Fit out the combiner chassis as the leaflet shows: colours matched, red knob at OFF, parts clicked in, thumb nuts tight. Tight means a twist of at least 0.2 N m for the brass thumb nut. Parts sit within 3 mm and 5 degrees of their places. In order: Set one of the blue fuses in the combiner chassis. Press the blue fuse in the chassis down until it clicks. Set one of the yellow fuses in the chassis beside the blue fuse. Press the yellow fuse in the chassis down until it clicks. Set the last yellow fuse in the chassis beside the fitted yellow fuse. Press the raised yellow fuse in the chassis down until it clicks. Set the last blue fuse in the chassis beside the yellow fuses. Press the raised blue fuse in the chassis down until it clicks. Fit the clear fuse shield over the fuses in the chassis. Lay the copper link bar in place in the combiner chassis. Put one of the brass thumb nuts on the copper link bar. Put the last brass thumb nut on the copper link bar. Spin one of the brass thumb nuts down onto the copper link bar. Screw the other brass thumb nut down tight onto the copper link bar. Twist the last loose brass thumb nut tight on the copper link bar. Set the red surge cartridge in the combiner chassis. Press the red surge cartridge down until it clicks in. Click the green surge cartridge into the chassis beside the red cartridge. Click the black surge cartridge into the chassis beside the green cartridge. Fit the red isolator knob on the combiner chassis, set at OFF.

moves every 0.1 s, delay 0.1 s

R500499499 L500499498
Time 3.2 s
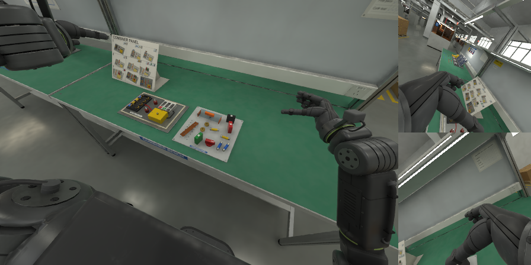C551 R567570335434525571572491569080t513490603i518589604m503590605r489590602l476588586e589617237 L427532356533533588594500465081t513510603i518411604m503411605r489410602l476412586e382519257

R500497499 L500497498
R500491498e500492500 L500491498e500492501
R501483498e500483499 L501482499e500483501
R501474498e500475500 L501474499e500475501
R501468498e501472504 L501468498e501473500
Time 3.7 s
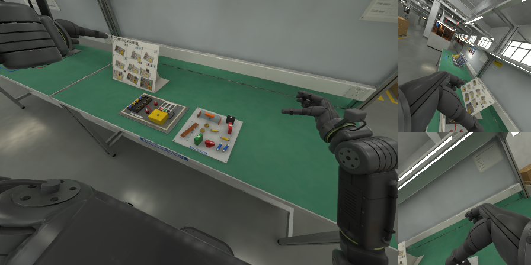C551 R567569335435526571572491569080t513490603i518589604m503590605r489590602l476588586e589617237 L427532356533533588594500465081t513510603i518411604m503411605r489410602l476412586e382519257

R500469499e501473504 L500469498e500474500
R500473499e501474501 L500472498e500475500
R500475499e500475499 L500474499e500475501
R501474498e500474500 L500473498e500474501
R501474498e500474500 L500474498e500474501
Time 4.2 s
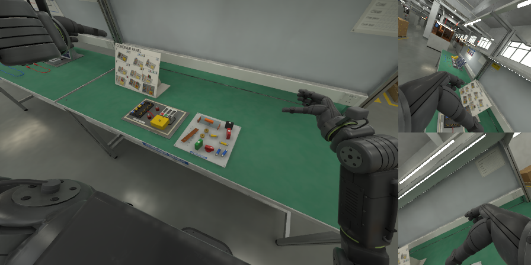C551 R567568335435526571572491569080t513490603i518589604m503590605r489590602l476588586e589616238 L427531356533534588594500465081t513510603i518411604m503411605r489410602l476412586e382519257

R500475498e500475499 L500475498e500474501
R500479499e499477496 L501479498e500475502
R500487499e498484496 L501486499e499482502
hold
hold
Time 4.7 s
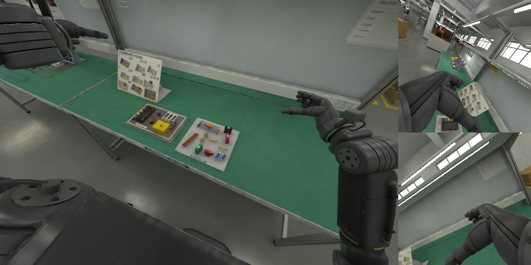C551 R567570335434526571572491569080t513490603i518589604m503590605r489590602l476588586e589617237 L427532356533533588594500465081t513510603i518411604m503411605r489410602l476412586e382519257

L500499498
hold
hold
hold
B501503497
B505511490
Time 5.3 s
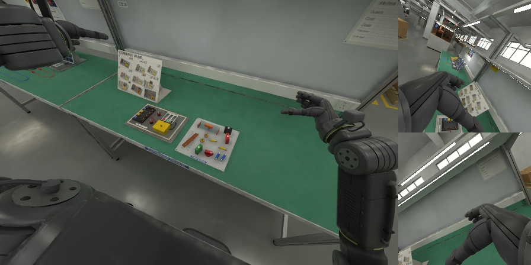C551 R567570335435526571572491569080t513490603i518589604m503590605r489590602l476588586e588617237 L427532356533533588594500465081t513510603i518411604m503411605r489410602l476412586e381519257

B509522480
B513533471
B517541463
B521548457
B524553452
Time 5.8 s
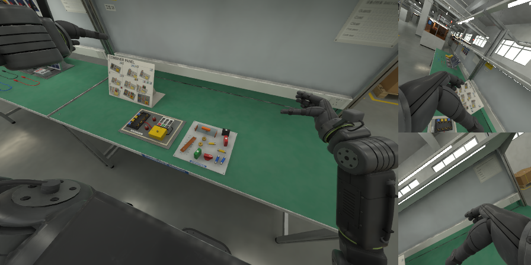C551 R567570336434525571571490569080t513490603i518589604m503590605r489590602l476588586e586617238 L427532356533533588594500465081t513510603i518411604m503411605r489410602l476412586e380519262

B525557448
B526559446
B526558447
B525555450
B522551454
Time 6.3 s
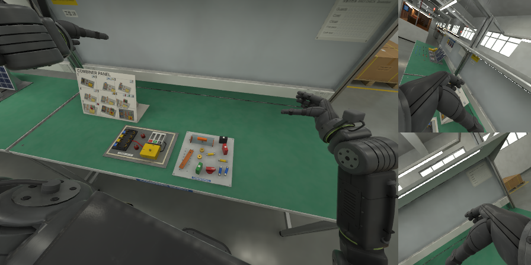C551 R567570335435526571572491569080t513490603i518589604m503590605r489590602l476588586e587617237 L427532356533534588594500465081t513510603i518411604m503411605r489410602l476412586e381519261

R503499497 B519545459
B516537466
B512528474
B507518483
hold
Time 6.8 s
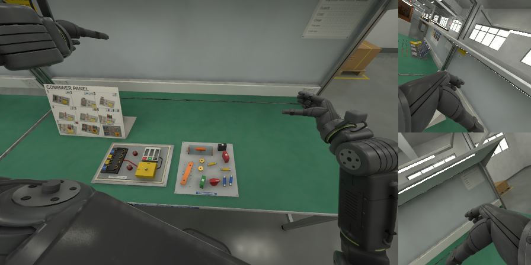C551 R568570334435526571572491569080t513490603i518589604m503590605r489590602l476588586e589617235 L428532355533534588594500465081t513510603i518411604m503411605r489410602l476412586e382519256

hold
hold
hold
hold
hold
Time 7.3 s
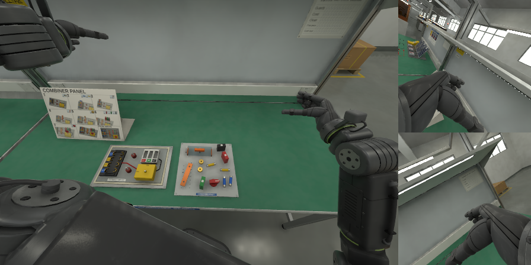C551 R567570335434525571572491569080t513490603i518589604m503590605r489590602l476588586e588617237 L427532356533533588594500465081t513510603i518411604m503411605r489410602l476412586e381519258

hold
hold
hold
hold
hold
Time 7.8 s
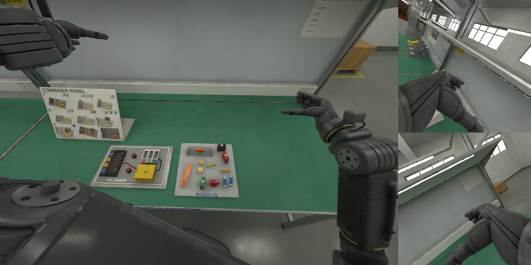C551 R567570335435526571572491569080t513490603i518589604m503590605r489590602l476588586e589617237 L427532356533533588594500465081t513510603i518411604m503411605r489410602l476412586e382519257

hold
hold
L501500499499501501500
L505503500498503503500
L510508502495505507500e499502510
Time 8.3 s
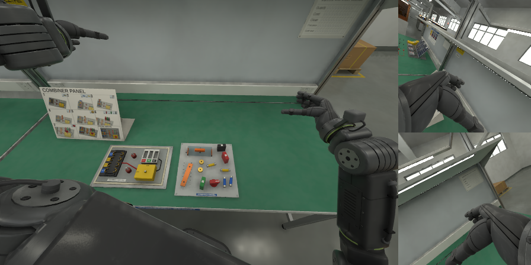C551 R567570335435526571572491569080t513490603i518589604m503590605r489590602l476588586e589617237 L427532356533534588594500465081t513510603i518411604m503411605r489410602l476412586e382519257

L515514505492509511500e499505516
L520521508489512515500e498507522
L524526509487516518500e498509525
L528532509485520521500e498512530
L531537507484524524500e498516532
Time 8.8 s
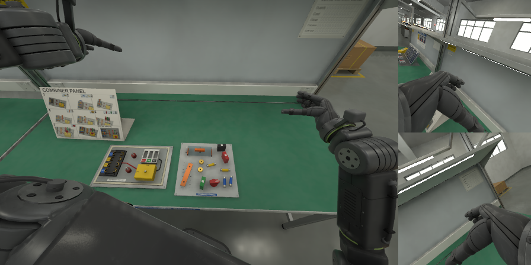C551 R567570335435526571572491569080t513490603i518589604m503590605r489590602l476588586e589617237 L435541359538554575585512448081t513510603i518411604m503411605r489410602l476412586e381522267

L533542505483528526500e499521535
L534546503484531528500e498527535
L533550501484535528500e500532535
L532553498485538528500e500537533
L529554495487541527500e501543530
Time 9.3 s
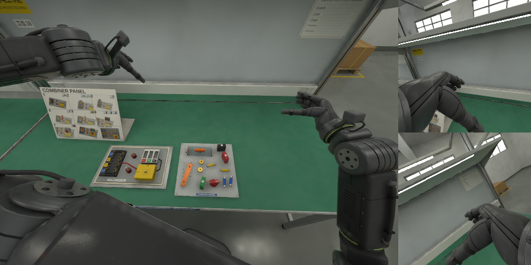C551 R567570335435526571572491569080t513490603i518589604m503590605r489590602l476588586e589617237 L450563360535585540545522413081t513510603i518411604m503410605r489410602l476412586e381534282

L526555492489543526500e501548526
L521555489492544524500e502552520
L516555488495544522500e502555513
Re499500501 L511553487498544519500e502557505
L505553486500543516500e502557497
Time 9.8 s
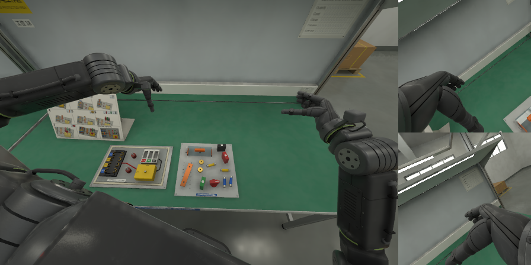C551 R567570335435526571572491569080t513490603i518589604m503590605r489590602l476588586e589617236 L459588356515598510475513404081t513510603i518411604m503410605r489410602l476412586e382556290

L499552486503541514500e502556489
L494551486505538512500e502553482
L490548486507535510500e502548477
L486546486509532509500e502543472
L483544486510529508500e502538468
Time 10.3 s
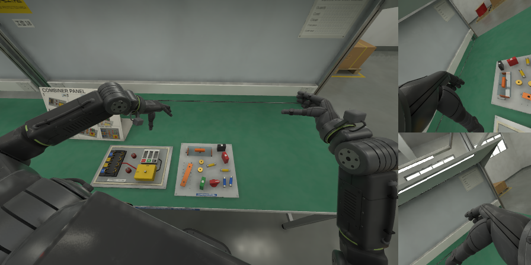C551 R567570335434526571571491569080t513490603i518589604m503590605r489590602l476588586e588617236 L458608351502600510427508432081t513510603i518411604m503410605r489410602l476412586e382576284

L481541486511525507500e503532466
L479538485511522507500e503527466
L478534485510519507500e503522467
L478530485510516507500e503517469
L480526487509513506500e503513472
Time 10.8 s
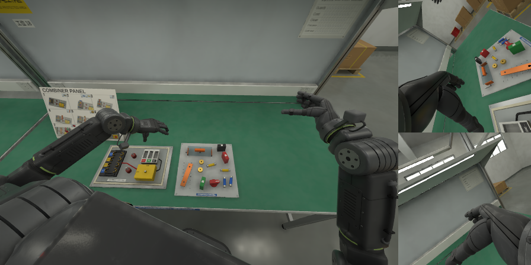C551 R567570335434526571571491569080t513490603i518589604m503590605r489590602l476588586e588617237 L449627346498597525406507465081t513510603i518411604m503410605r489410602l476412586e384590269

L482522488508510505500e502509476
L485517490506508504500e502507481
L488512492504505503500e502504486
L493507494502503502500e501502492
Le500501496
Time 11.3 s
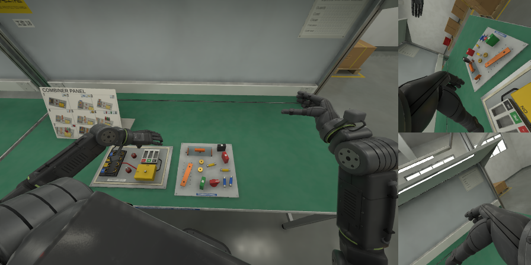C551 R567570335434526571571491569080t513490603i518589604m503590605r489590602l476588586e588617237 L441636342497593537402504481081t513510603i518411604m503410605r489410602l476412586e385595258

L499500498
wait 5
L501499498
hold
hold
L500499498
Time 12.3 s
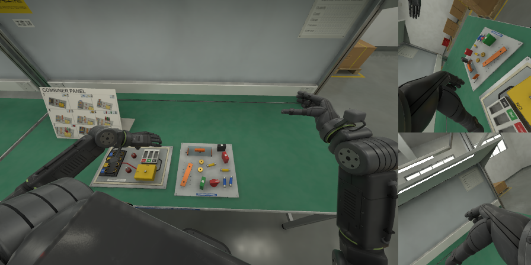C551 R567570335435526571572491569080t513490603i518589604m503590605r489590602l476588586e588617237 L440637341496593537402503482081t513510603i518411604m503410605r489410602l476412586e385595257

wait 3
Li499500500m500504500r500501500
Li498500500m500524497r500515501l500505502
Li496500500m501545480r500540492l502528506
Li496500500m501544466r502552467l506550491
Lm501526463r502537454l506547467
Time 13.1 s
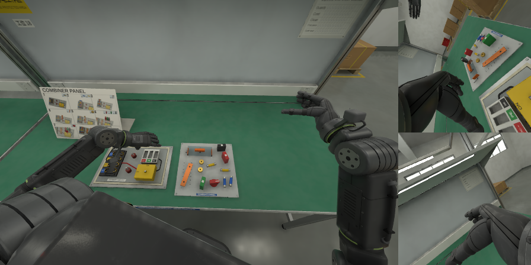C551 R567570335435526571572491569080t513490603i518589604m503590605r489590602l476588586e588617237 L440637341496593537402503482069t513510603i515411604m504448594r489441599l478431591e385595257

Ll502524462
Lm501502491l501504476
Lm500500497l501499491
L502499498t500498501i500502501r500500499l501500496
L508498497499498499500t500493501i500508501m500500499
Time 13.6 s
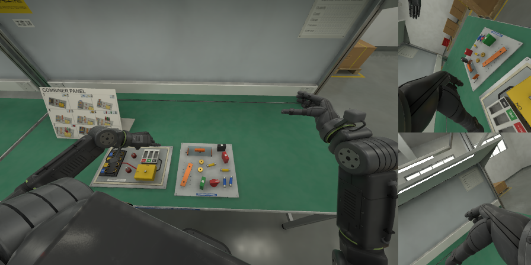C551 R567570335435526571572491569080t513490603i518589604m503590605r489590602l476588586e588617237 L440637341496593537402503482060t513511603i513412604m505463563r491466556l482467552e385595257

L516496495498496498500t500488501i500511501
L529494492496493495500t500494502i500503501r500500499
L540493488493490493500t500485503i500514502m500500498r500500498l500500498
L549493486492488490500t500503499i500502499m501500500r501500500l500499500
L554494485491486489500t500503498i500498498m500500501l500500501e523529507
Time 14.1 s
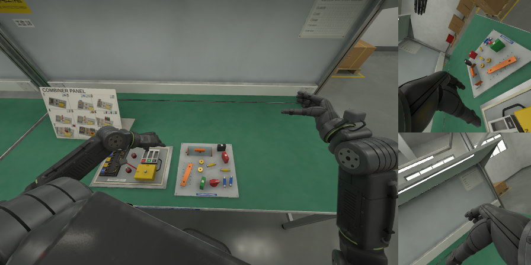C551 R567570335435526571572491569080t513490603i518589604m503590605r489590602l476588586e588617237 L453635337499596530405508470037t513496607i513429607m505463561r492467555l482467549e388599260

L557496484492485487500t500505498i500494498m500500501r500500501l500500501e531536503
L557498484492484486500t500498499i500499499e538540498
L555501484493484486500t500495501i500507501e543541492
L553503484494484485500t500479500i501522499m500500498r500500498l500500498e547539486
L552504484494485485500t500499500i500499500m499500500r500499500l501500500e551537481
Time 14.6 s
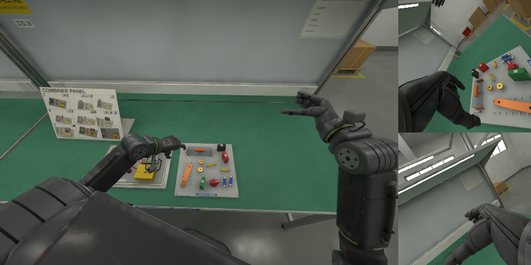C551 R567570335435526571572491569080t513490603i518589604m503590605r489590602l476588586e588617237 L478635331513597519418521447033t513493605i513432606m505463562r492467555l482467550e404616258

L551505484494485485500t500504499m500500501
L551506485493485486500m500500501r500500501l500500501
L552508485492484487500
L554511484491484490500e555517480
L556513484490484493500e547512491
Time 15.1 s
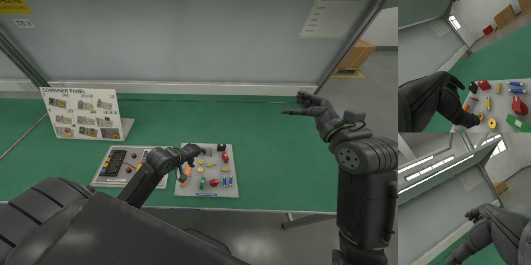C551 R567570335435526571572491569080t513490603i518589604m503590605r489590602l476588586e588617237 L502639324528595513439528426041t513497605i513424605m505463563r492466556l482467550e429628248

L556516484488484497500e541509504
L555519485487485501500e540508514
L553521486486486505500e539506524
L550522487487488508500e538503530
L542521489489490508500e537501524
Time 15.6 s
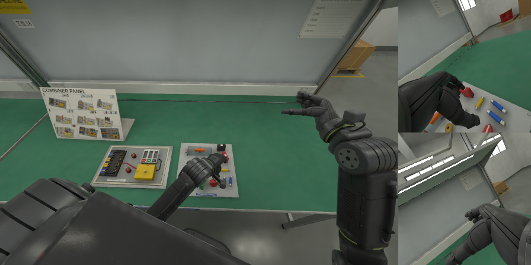C551 R567570335435526571572491569080t513490603i518589604m503590605r489590602l476588586e588617237 L526648318524597500457511410041t513497604i513424605m505463563r492466556l482467550e447631254

L533520491491492508500e535499512
L521520493494494505500e525499503
L510519496
L502514498
hold
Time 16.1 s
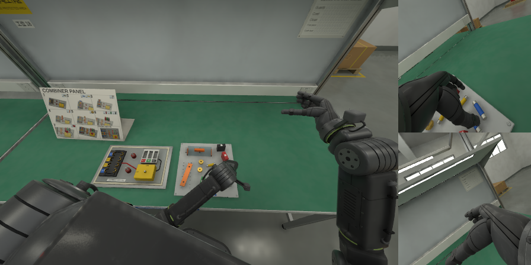C551 R567570335434525571572491569080t513490603i518589604m503590605r489590602l476588586e588617237 L535656315517598494464500407041t513497604i513424605m505463563r492466556l482467550e456631257

hold
hold
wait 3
L498500500
hold
hold
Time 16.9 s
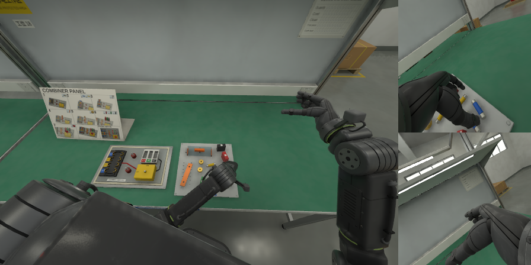C551 R567570335434525571572491569080t513490603i518589604m503590605r489590602l476588586e588617237 L535657315517598494464500407041t513497604i513424605m505463563r492466556l482467550e456631257

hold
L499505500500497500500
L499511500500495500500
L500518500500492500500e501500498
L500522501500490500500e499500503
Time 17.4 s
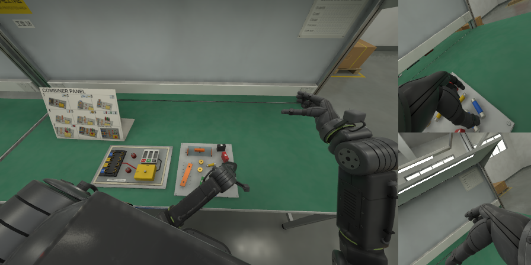C551 R567570335434525571572491569080t513490603i518589604m503590605r489590602l476588586e588617237 L535660315518598494469500405041t513497604i513424605m505463563r492466556l482467550e456631256

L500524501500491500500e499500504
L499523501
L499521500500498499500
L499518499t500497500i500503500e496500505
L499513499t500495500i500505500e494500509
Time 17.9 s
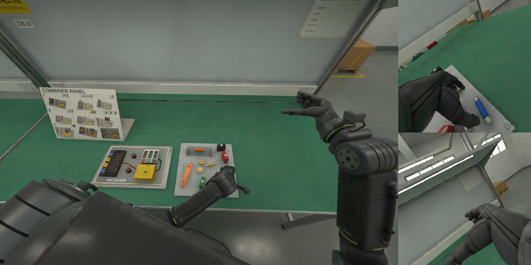C551 R567570335434525571572491569080t513490603i518589604m503590605r489590602l476588586e588617237 L535670316518598496477500403041t513497604i513424605m505463563r492466556l482467550e456631257

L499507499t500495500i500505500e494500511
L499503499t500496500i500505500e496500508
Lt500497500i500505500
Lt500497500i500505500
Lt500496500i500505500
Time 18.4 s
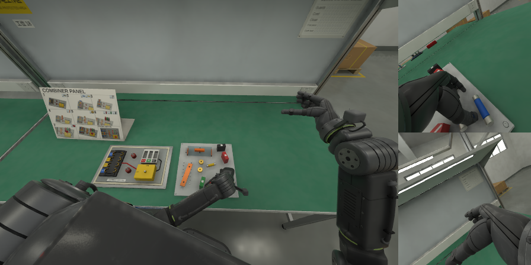C551 R567570335434525571572491569080t513490603i518589604m503590605r489590602l476588586e588617237 L535673316519598496477500403030t513490604i513433605m505463563r492466556l482467550e453631260

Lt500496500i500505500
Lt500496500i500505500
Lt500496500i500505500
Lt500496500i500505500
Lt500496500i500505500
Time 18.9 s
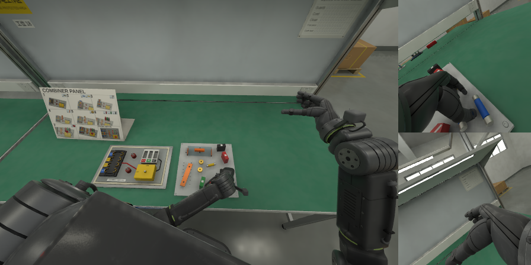C551 R567570335434525571572491569080t513490603i518589604m503590605r489590602l476588586e588617237 L535673316519598496477500403020t513484604i513441605m505463562r492466556l482467550e453631260

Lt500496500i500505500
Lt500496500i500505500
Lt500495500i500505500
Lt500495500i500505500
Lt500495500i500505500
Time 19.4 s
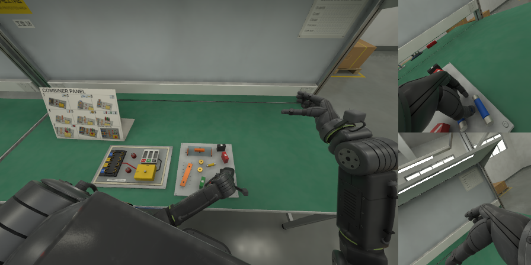C551 R567570335434525571572491569080t513490603i518589604m503590605r489590602l476588586e588617237 L535673316519598496477500403010t513478605i513448606m505463562r492466556l482467550e453631260

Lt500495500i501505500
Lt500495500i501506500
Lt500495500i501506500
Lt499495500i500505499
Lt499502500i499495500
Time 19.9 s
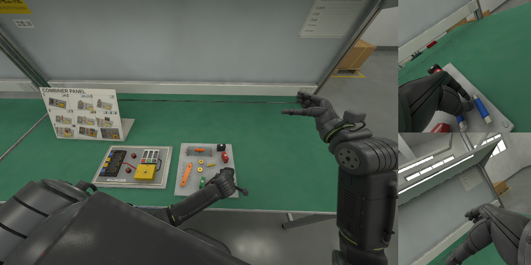C551 R567570335434525571572491569080t513490603i518589604m503590605r489590602l476588586e588617237 L535673316519598496477500403000t513471605i514455606m505463562r492466556l482467550e453631260

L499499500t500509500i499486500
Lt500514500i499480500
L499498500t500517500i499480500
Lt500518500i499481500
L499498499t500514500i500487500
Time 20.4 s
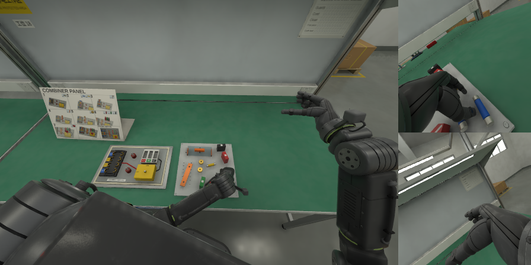C551 R567570335434525571572491569080t513490603i518589604m503590605r489590602l476588586e588617237 L535672316519598496477500403029t512489605i512431606m505463563r492466556l482467550e453631260

L499495499
L499484499
L499472499
L499460500
L499455500
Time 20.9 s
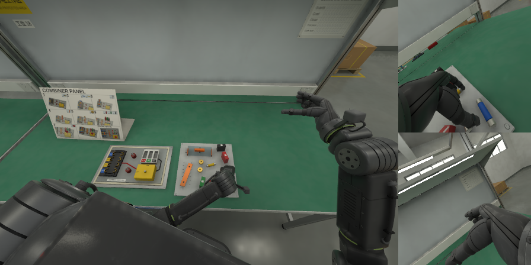C551 R567570335434525571572491569080t513490603i518589604m503590605r489590602l476588586e588617237 L535664316519598496477500403041t512497605i513425606m505463563r492466556l482467550e454631260

L499457499
L500465499e513499499
L499479499e511499497
hold
L499497500
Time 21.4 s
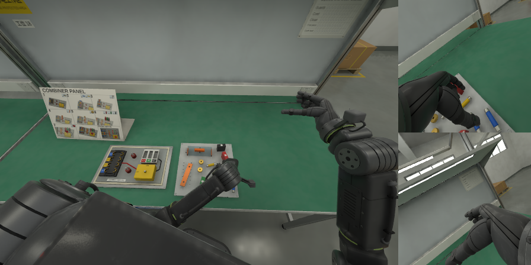C551 R567570335434525571572491569080t513490603i518589604m503590605r489590602l476588586e588617237 L535651316519598496477500403041t512497605i513425606m505463563r492466556l482467550e457631260

hold
hold
L498500499500499500500
L494500499504496498500
L486500498511491494500
L478497495518488490500e473501464
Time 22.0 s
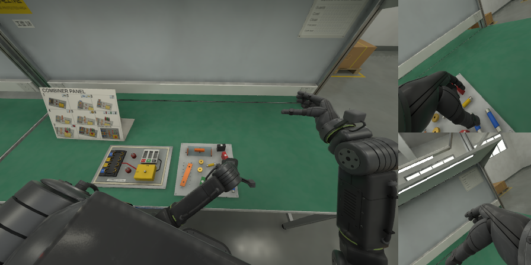C551 R567570335434525571572491569080t513490603i518589604m503590605r489590602l476588586e588617237 L534651316520598499479503402041t512497605i513425606m505463563r492466556l482467550e457631259

L475493491520488488500e470499458
L481492490517492490500e476498465
L489494493e486498480
hold
hold
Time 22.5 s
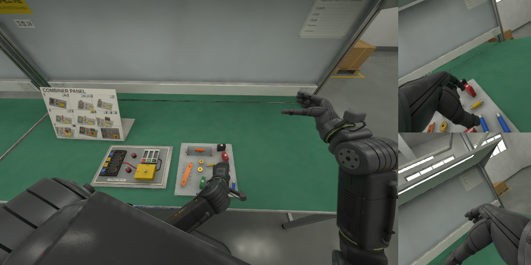C551 R567570335434525571572491569080t513490603i518589604m503590605r489590602l476588586e588617237 L527648314531592523494526404041t512497605i513424606m505463563r492466556l482467550e448631246

hold
hold
L504498496497502502500
L509498494493503504500
L515498493488505507500
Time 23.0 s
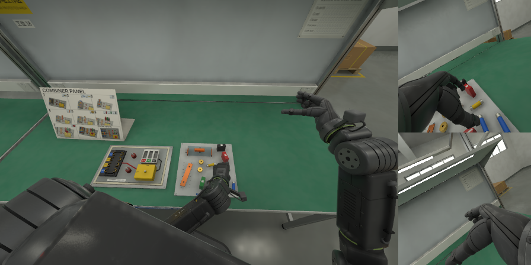C551 R567570335435525571572491569080t513490603i518589604m503590605r489590602l476588586e588617237 L529648313530593520492523403041t512497605i513424606m505463563r492466556l482467550e449631245

L518500493485506508500e526501521
L519504493483507509500
L516507493484506509500e533497507
L512510494487505506500e528497498
L508513494492504503500e516498498
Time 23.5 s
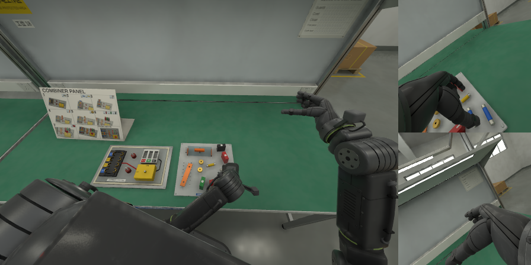C551 R567570335435526571572491569080t513490603i518589604m503590605r489590602l476588586e588617237 L536650310518598496482499402041t512497605i513424606m505463563r492466556l482467550e462630250

L504515496499502500500e498501503
L501515498504501498500e488502504
L499511499
hold
L499501499501500499500
